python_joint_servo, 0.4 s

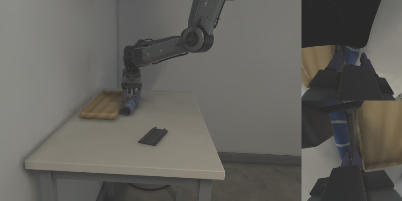R joints 5 4 -19 79 -35 -81 -35, 408 -116 50, 0 0 -100, 100 -3 0, 14. L joints 8 -2 -35 70 -12 -78 -48, 392 8 31, 0 0 -100, -100 7 0, 59. Torso joints 631. Base. Camera 236 1229 374, 5 -96 -26, -100 -6 3
right.servo_j([0.082, 0.068, -0.325, 1.383, -0.610, -1.409, -0.617])
right.gripper.move(0.014)
left.servo_j([0.143, -0.043, -0.604, 1.226, -0.213, -1.362, -0.831])
left.gripper.move(0.059)
torso.move(0.631)
base.move(0.000, 0.000, 0.000)

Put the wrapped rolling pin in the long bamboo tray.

right.servo_j([0.081, 0.070, -0.329, 1.382, -0.608, -1.405, -0.616])
left.servo_j([0.146, -0.053, -0.605, 1.188, -0.159, -1.332, -0.881])
left.gripper.move(0.020)
